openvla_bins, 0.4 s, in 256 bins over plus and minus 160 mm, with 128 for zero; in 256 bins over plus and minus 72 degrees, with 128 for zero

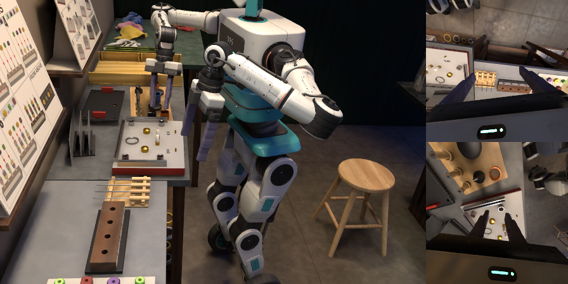R -203 -141 1573, -13 97 22, 94 19 -27, 46. L -55 4 1155, -26 87 42, 36 50 -79, 128. Base. Camera 806, 7 -86 -51

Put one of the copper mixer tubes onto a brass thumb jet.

126 115 174 130 75 98 91 128 128 128 128 128 128 255 128 128 128
